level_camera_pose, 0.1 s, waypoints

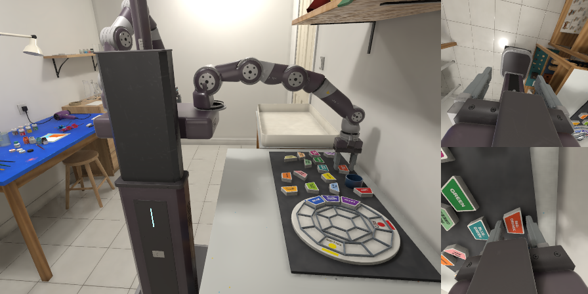R 494 491 929, -1 100 0, 99 1 -17, 49. L -277 319 1292, 0 100 0, 99 0 -12, 94. Base. Camera 1342, -1 38 92, 100 4 0
R623623482499600500599501483049 L431580573500600500599500488094 B500500500

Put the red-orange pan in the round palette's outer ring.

R624623482499600501599501483031
